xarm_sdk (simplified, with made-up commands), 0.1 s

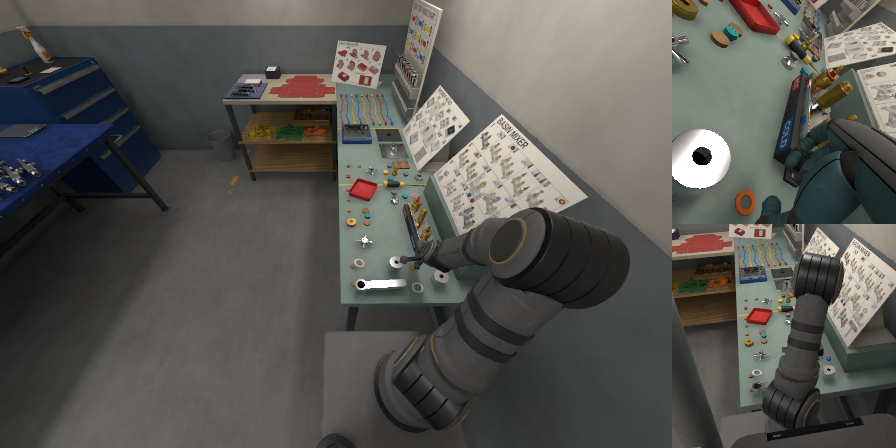R 415 -114 857, 0 0 -100, 97 -25 0, 20, tips 14 17 90, 14 62 92, 6 36 62. Base. Head 0 50. Camera 16 158 1517, 64 0 -77, 0 -100 0
arm.set_servo_cartesian([414.7, -114.1, 856.5, 179.9, -0.1, 75.3])
arm.set_gripper_position(210)
arm.move_thumb(14.0, 16.7, 90.3)
arm.move_index(13.7, 62.1, 91.6)
arm.move_middle(5.7, 36.4, 61.9)
base.move(0.0, 0.0, 0.0)
head.move(-0.1, 50.0)

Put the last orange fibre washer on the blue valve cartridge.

arm.set_servo_cartesian([413.7, -116.6, 855.0, 180.1, 0.0, 75.3])
arm.set_gripper_position(207)
arm.move_index(13.7, 62.7, 90.9)
arm.move_middle(5.7, 36.4, 62.1)
base.move(0.1, 0.0, 0.0)
